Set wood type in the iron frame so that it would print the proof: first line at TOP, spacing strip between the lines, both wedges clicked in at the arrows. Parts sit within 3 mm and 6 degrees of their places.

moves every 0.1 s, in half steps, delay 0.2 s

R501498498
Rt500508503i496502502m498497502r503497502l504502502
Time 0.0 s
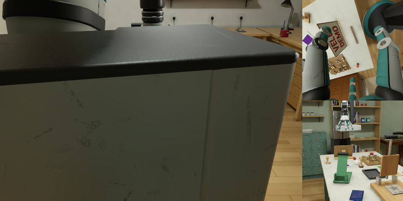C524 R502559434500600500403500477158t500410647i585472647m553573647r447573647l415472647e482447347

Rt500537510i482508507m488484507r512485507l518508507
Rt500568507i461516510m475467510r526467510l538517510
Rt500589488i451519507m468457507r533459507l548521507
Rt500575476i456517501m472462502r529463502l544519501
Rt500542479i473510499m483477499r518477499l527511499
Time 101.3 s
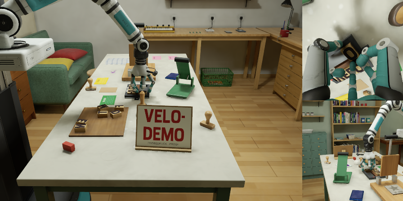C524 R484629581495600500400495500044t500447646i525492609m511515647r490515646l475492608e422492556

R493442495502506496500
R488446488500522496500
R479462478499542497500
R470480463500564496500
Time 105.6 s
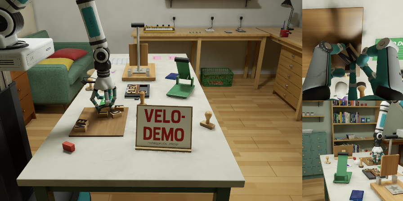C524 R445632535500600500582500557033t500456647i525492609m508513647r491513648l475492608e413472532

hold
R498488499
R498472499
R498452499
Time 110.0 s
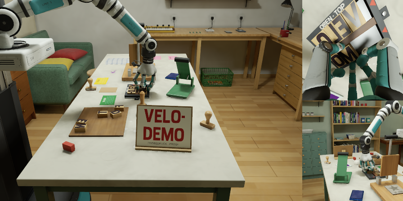C524 R492631590492600501600508500033t500455648i525492609m509511647r492511646l475492608e425502559

Rt500491500
Rt500488499m504505500r496505500
Rt500496499m504506500r496505500
Rt500501500m502504500r497505500
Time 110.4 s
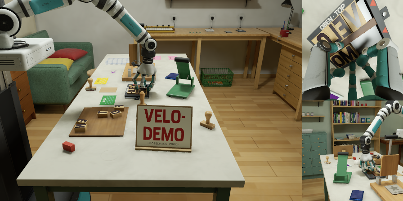C524 R492631590492600501600508500044t500449647i525492609m512516646r488515646l475492608e425502559

Rt500506501m501502501r498503500
Rt500508501
Rt500504500
Rt500500499
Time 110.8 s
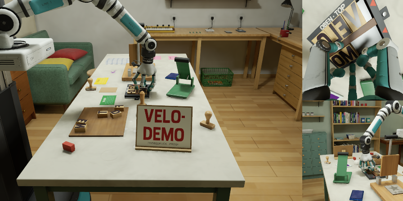C524 R492631590492600501600508500047t500453648i525492609m514519647r486520646l475492608e425502559

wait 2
R499486497
R499472497
R497452497499500497500
R494440493498500495500
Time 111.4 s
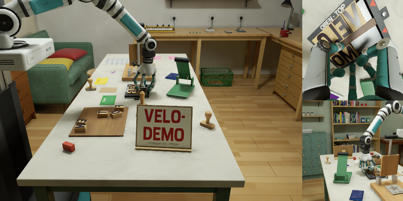C524 R492629590492600501600508500047t500453647i525492609m514519647r485520646l475492608e425500559

R485444479500500494500
R471458460500500494500
R455476436500502494500
R443492418500502494500
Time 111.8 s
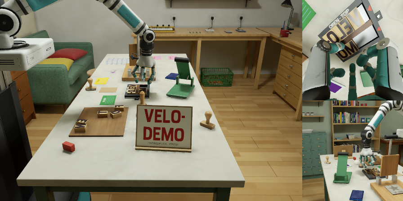C524 R490618587496600500600504500047t500453647i525492609m514519647r485520646l475492608e419488556

R436498404500502496500
R434498399498504499500
R432498398
R432498398500504500500
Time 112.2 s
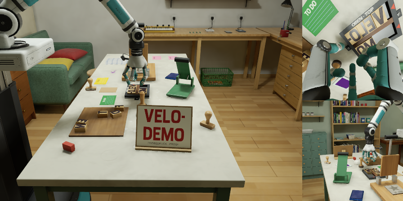C524 R478616568500600501600500498047t500453647i525492609m514519647r485520646l475492608e414475546

R430498397500506500500
R430498397499506502500
R432498398499504502500
R432498398500504500500
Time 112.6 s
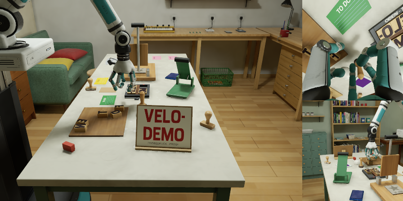C524 R463616546501600501600500495047t500453647i525492609m514519647r485520646l475492608e408467535

R432498398498506499500
R432500398497506501500
R432500398
R431500400499502502500
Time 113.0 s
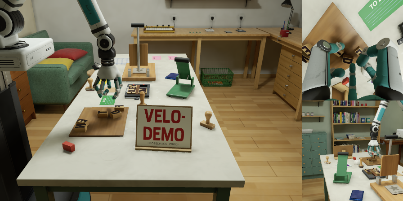C524 R449616523501600501600499491047t500453647i525492609m514519647r485520646l475492608e403462523

R435502406500504500500
R444508416
R457522437
R472534458
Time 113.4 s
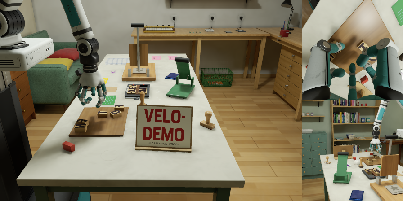C524 R434617502501600501599500488047t500453647i525492609m514519647r485520646l475492608e397460510

R487532479
R495522491497502501500
R498510499
hold
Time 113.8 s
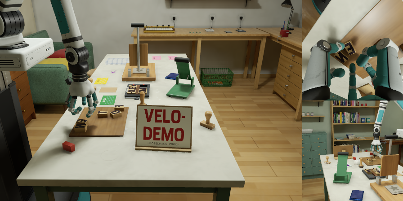C524 R429623494500600501599500488047t500453647i525492609m514519647r485520646l475492608e401464505

hold
hold
R499500497
Rt500494500m499499500r501498500
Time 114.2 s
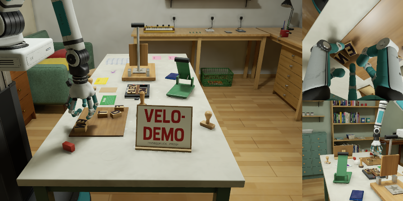C524 R429624494500600500599500488047t500453647i525492609m514519647r485520646l475492608e402464505

hold
Rt500495500
hold
hold
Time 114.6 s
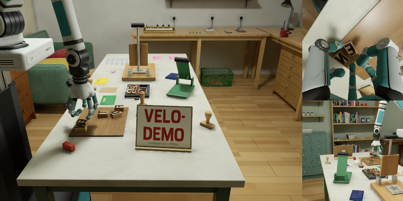C524 R429624493500600500599500488049t500447647i525492609m513518647r486518646l475492608e402465505

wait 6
R497498501
hold
hold
hold
R499512502500508500500
R499524502500516500500
R498528499500512500500
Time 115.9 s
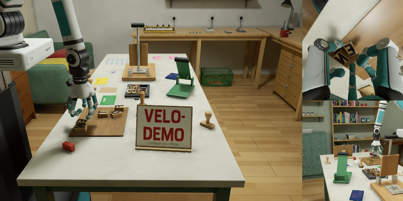C524 R429626494500600500599500485049t500447647i525492609m513518647r486518646l475492608e403465504

R498526499
R498518499
R497510501
hold
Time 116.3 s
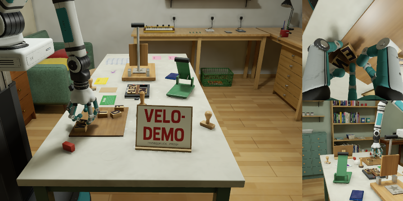C524 R430631494500600500598500480049t500447647i525492609m513518647r486518646l475492608e407470503

R498500499
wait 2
Rt500510500m496495500r504495500
hold
Rm496494499r504495500
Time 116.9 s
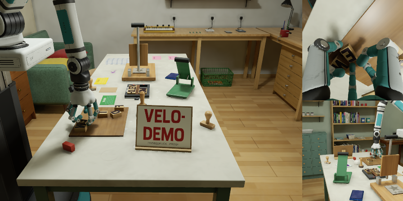C524 R429632494500600500598500480048t500448647i525492609m513518647r487518646l475492608e407470503

Rm497496499r503497500
Rt500504500m496493498r503497500
Rt500506499m495492498r504495500
Rt500508498m495491497r504494499
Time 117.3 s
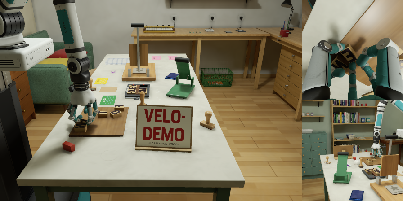C524 R429632494500600500598500480036t500455647i525492609m510514648r491513647l475492608e407470503

Rt500510497m495490495r504493498
Rt500512496m497492495r503493496
Rt500514496m500494497r500496497
hold
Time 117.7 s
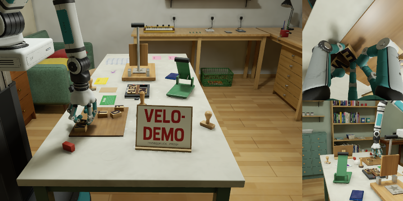C524 R429632494500600500598500480032t500455647i525492609m508512648r493511648l475492608e407470503

hold
R498486499
R498472499
R499454502
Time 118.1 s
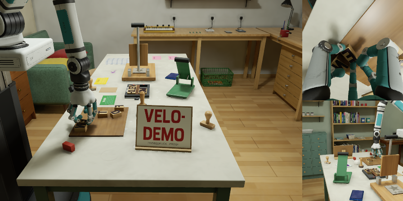C524 R429632494500600500598500480033t500457647i525492609m509514648r492513648l475492608e407469503

R501438507
R512442522
R525456543500498500500
R542476570
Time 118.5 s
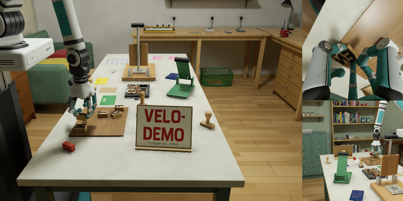C524 R430621495500600500598500480033t500457647i525492609m509514648r492513648l475492608e398461508

R555492590500496500500
R561498602
R564500607503494499500
R565500610503492499500
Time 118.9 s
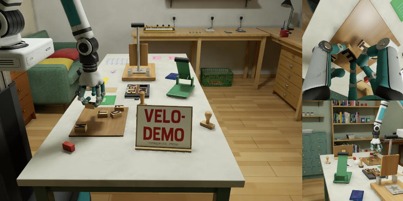C524 R440616512500600499598500482033t500457647i525492609m509514648r492513648l475492608e401461520

R565498610503492499500
R565498610503492499500
R565500608503492499500
R567500608501492498500
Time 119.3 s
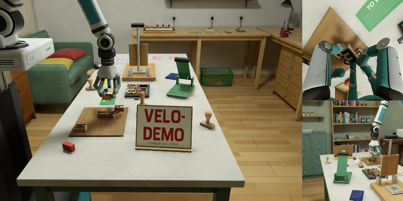C524 R455616536500600500599500487033t500457647i525492609m509514648r492513648l475492608e406465533

R565498608501492498500
R565498608503492499500
R565498608502492501500
R564498607502494501500
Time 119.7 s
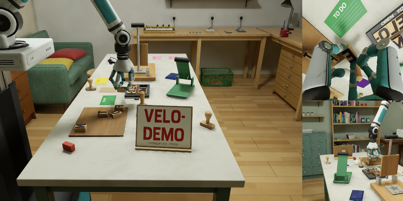C524 R470616561500600499600500493033t500457646i525492609m509514648r492513648l475492608e412473546

R564498605503496499500
R560502599501496498500
R554508590501496498500
R540524569
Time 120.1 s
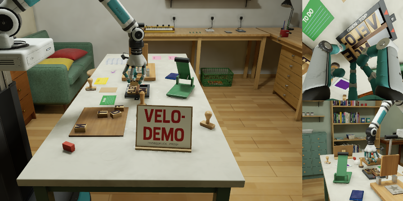C524 R485617585500600500600500498033t500457646i525492609m509514648r492513648l475492608e417485557

R527534544503498499500
R513532521
R502520505
R498508499
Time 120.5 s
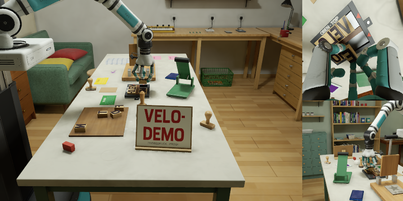C524 R493623599499600500600501500033t500457646i525492609m509514648r492513648l475492608e421497563

hold
hold
hold
R499498497
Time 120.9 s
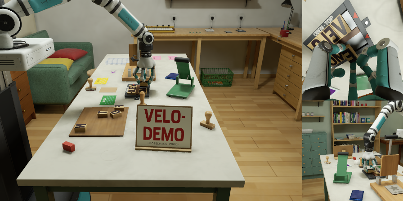C524 R493625600500600500600500500033t500457646i525492609m509514648r492513648l475492608e421498563

R500498496
hold
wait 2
R494498500500498489500
R490500502499496482500
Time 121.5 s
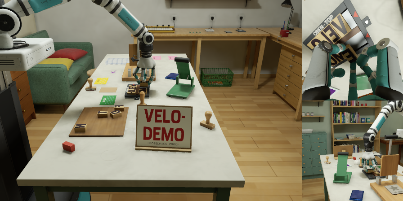C524 R493625599500600500600500500033t500457646i525492609m509514648r492513648l475492608e422498563

R490506502499496487500
R496516500
R498516499
R498510499
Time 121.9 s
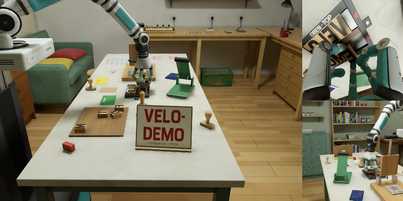C524 R492627600509600500600491502033t500457646i525492609m509514648r492513648l475492608e420496564

R492504499
R488500497
R493502491500500506500
R502506486500500515500
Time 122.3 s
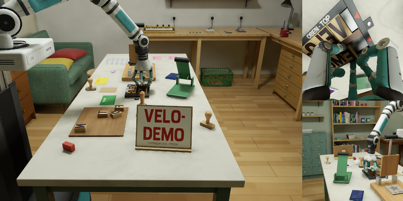C524 R491629600509600500600491502033t500457646i525492609m509514648r492513648l475492608e420496565

R504506486499500517500
R503500493501500513500
R503498497502500512500
R503500499502500512500
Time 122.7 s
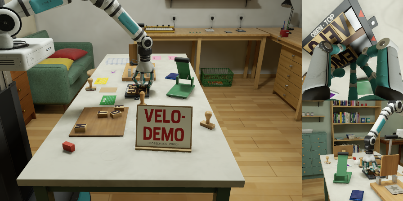C524 R492630598498600500600502502034t500458646i525492609m509514649r492514648l475492608e423501563

R501502498
hold
R499496497500500500500
hold
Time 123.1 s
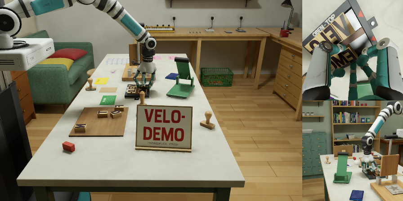C524 R492631598493600500600507502034t500458646i525492609m509514648r493514648l475492608e424505563

hold
Rt500494500m503504500r496505500
Rt500491500m504505500
Rt500489500m504505500r496505500
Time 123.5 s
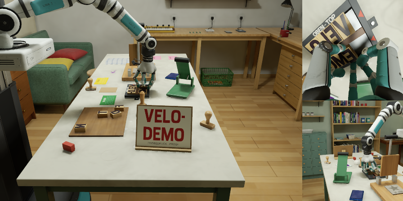C524 R492631598492600500600508502035t500457646i525492609m509515648r492515648l475492608e424505563

Rt500496500m503504500r496505500
Rt500502500m502501499r497502500
Rt500506500m501500499
Rt500504500
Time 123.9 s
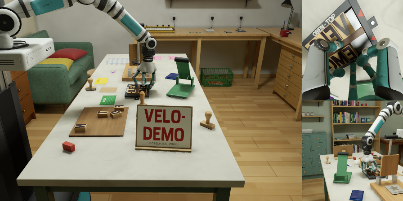C524 R492631598493600500600507502050t500449646i525492609m513520648r487520647l475492608e424505563

Rr499500499
hold
Rm501500499
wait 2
R499486497
R499470497
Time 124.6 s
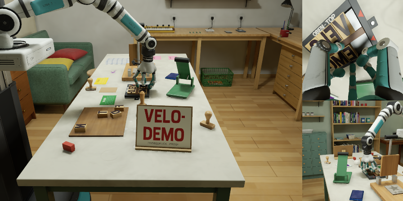C524 R492631598492600500600507502047t500453646i525492609m514519646r486520646l475492608e424505563

R497446497499500497500
R495428491500500494500
R488424478500496494500
R481432457500494494500
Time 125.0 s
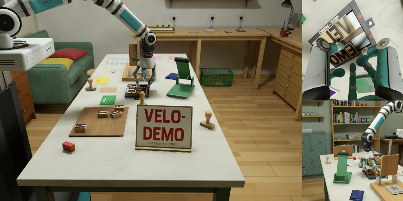C524 R492620597495600500600505502048t500453646i525492609m514519646r486520646l475492608e421496561

R472456432500490494500
R464478409498486495500
R459490396499480497500
R457496391501476498500
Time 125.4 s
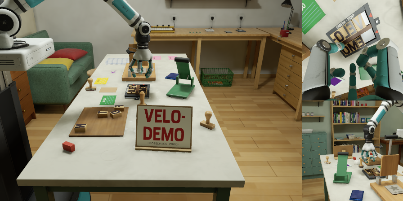C524 R487610583500600500600500510048t500453646i525492609m514519646r486520646l475492608e415481554

R458498389500474500500
R456498388497470501500
R456498388497470501500
R456498388500470500500
